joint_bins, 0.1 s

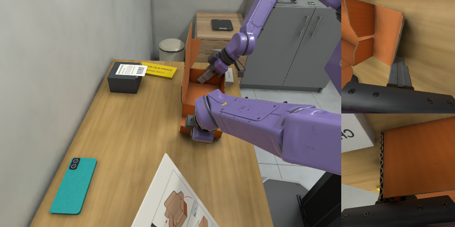R joints 119 55 31 125 -133 -53 111, 511 -254 29, 62 -1 -78, -1 100 -2, 13. L joints 112 35 47 105 -59 -35 64, 510 75 52, 16 -45 -88, -3 89 -46, 0. Torso joints 720. Base. Camera 514 540 566, 12 -72 -69, -99 -16 0

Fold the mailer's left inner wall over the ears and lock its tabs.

128 127 128 127 128 128 128 0 124 126 127 125 126 132 127 0 128 128 128 128
